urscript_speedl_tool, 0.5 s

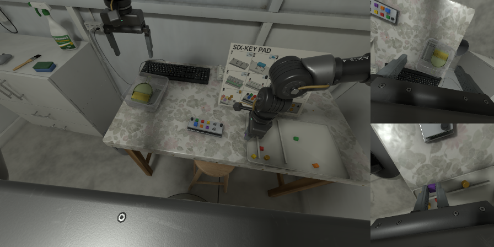R 259 517 291, 0 100 0, 29 0 96, 17. L -181 276 487, 0 100 0, -100 0 10, 110. Base. Camera 601, 0 83 56, 100 0 0

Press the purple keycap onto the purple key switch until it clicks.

speedl(in_tool([0.225, 0.028, 0.002, 0.00, 0.01, -0.03]), a=5) # right
rq_move(255) # right
speedl(in_tool([0.000, 0.000, 0.000, 0.00, 0.00, 0.00]), a=5) # left
rq_move(0) # left
set_base([0.000, 0.000, 0.000])
